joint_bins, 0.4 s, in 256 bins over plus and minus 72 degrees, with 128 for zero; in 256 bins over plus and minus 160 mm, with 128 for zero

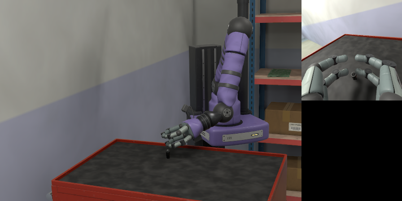R joints 9 38 -20 125 -111 52 -92, 431 -408 61, 7 -95 -32, -98 -1 -19, 15, tips 18 -16 130, 18 15 130, -18 15 130, -18 -15 130. Torso joints 575. Camera 1918 -866 571, -94 26 -22, 28 96 -4

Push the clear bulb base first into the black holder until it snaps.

148 112 138 116 178 93 107 32 128 128 128 128 128 128 128 128 128 128 128 128 128
